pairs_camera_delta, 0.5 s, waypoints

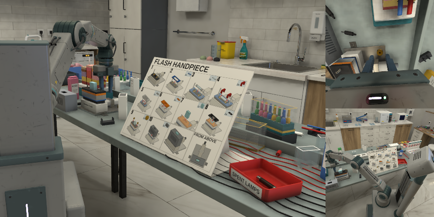R -266 -84 1538, -3 97 25, 76 -14 64, 34. Base. Camera 384, 2 -97 -25

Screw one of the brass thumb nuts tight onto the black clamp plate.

position x=-1 y=+43 z=+11 rotation rx=+0.2 ry=+0.0 rz=+0.0 | base forward=+0 left=+0 turn_left=+0.0
